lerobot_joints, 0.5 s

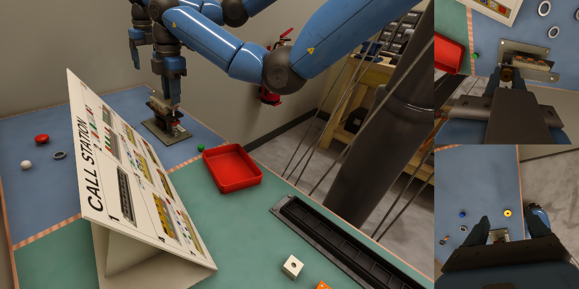R joints 7 45 56 0 -101 -140, 677 -294 157, 0 0 -100, -73 -68 0, 77. L joints -29 30 81 0 -111 71, 539 -38 146, 0 0 -100, 68 -74 0, 28. Torso joints 800. Base. Camera 404 579 440, -1 -80 -60, -100 -2 5
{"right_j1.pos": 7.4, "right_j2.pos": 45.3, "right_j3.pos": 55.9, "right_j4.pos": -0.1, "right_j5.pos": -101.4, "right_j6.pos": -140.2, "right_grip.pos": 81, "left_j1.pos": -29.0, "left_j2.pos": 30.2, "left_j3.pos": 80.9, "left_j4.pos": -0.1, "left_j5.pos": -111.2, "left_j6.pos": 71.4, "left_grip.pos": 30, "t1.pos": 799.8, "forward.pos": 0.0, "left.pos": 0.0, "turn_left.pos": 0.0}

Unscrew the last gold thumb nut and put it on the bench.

{"right_j1.pos": 3.6, "right_j2.pos": 40.3, "right_j3.pos": 65.3, "right_j4.pos": -0.1, "right_j5.pos": -105.7, "right_j6.pos": -135.8, "right_grip.pos": 81, "left_j1.pos": -27.7, "left_j2.pos": 27.6, "left_j3.pos": 87.1, "left_j4.pos": -0.2, "left_j5.pos": -113.5, "left_j6.pos": 66.9, "left_grip.pos": 0, "t1.pos": 799.8, "forward.pos": -0.1, "left.pos": 0.0, "turn_left.pos": 0.0}
